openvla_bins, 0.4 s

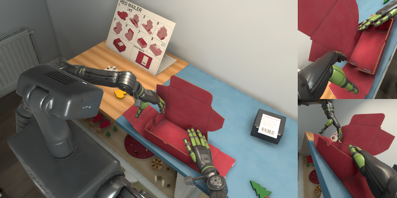R 166 233 1199, -34 13 93, 3 -99 15, 27, tips 52 105 74, 27 144 97, 5 150 106, -17 145 98, -40 121 87. L 4 63 1258, -7 71 70, -95 17 -26, 96, tips 15 11 123, 21 -106 124, 4 -105 126, -12 -107 122, -28 -104 102. Base. Camera 1893, 0 -70 -72

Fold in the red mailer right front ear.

131 121 129 146 137 117 74 128 127 128 128 128 128 128 128 128 128 128 128 128 128 128 128 128 128 128 128 128 255 128 128 128 128 128 128 128 128 128 128 128 128 128 128 128 128 128 128
